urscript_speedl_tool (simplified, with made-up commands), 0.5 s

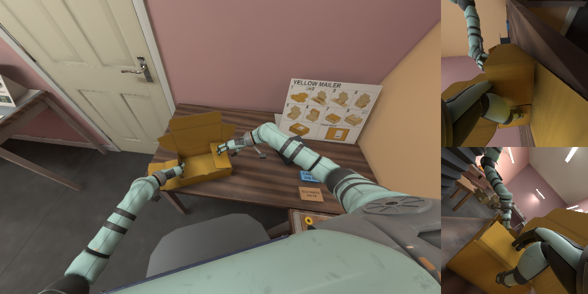R 31 565 363, -39 92 1, -92 -39 -9, 56, tips 12 5 104, 18 73 105, 3 73 105. L -189 624 333, -4 65 76, -94 23 -25, 0, tips 11 -34 104, 18 -42 105, 4 -46 105. Base. Head -14 52. Camera 1453, 1 81 58, 100 -1 0

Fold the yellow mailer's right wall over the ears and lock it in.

right: speedl(in_tool([-0.008, 0.011, 0.036, 0.47, -0.19, -0.18]), a=5)
right: rq_move(77)
right: set_thumb([0.000, 0.000, 0.000])
right: set_index([0.000, -0.002, 0.000])
right: set_middle([0.000, 0.000, 0.000])
left: speedl(in_tool([0.000, 0.001, 0.000, 0.00, 0.00, 0.00]), a=5)
left: rq_move(255)
left: set_thumb([0.000, 0.000, 0.000])
left: set_index([0.000, 0.000, 0.000])
left: set_middle([0.000, 0.000, 0.000])
set_base([0.000, 0.000, 0.000])
set_head([0.00, 0.00])
